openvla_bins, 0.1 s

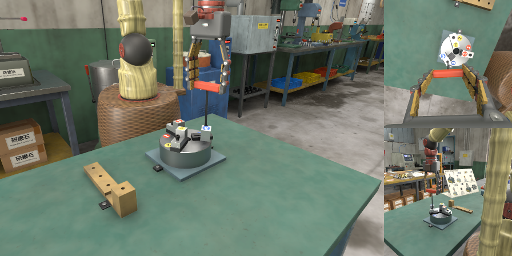R 42 -117 665, -2 91 41, -83 -24 50, 79. Camera 388, 2 -91 -41

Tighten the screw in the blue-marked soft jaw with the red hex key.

128 128 128 128 146 136 133
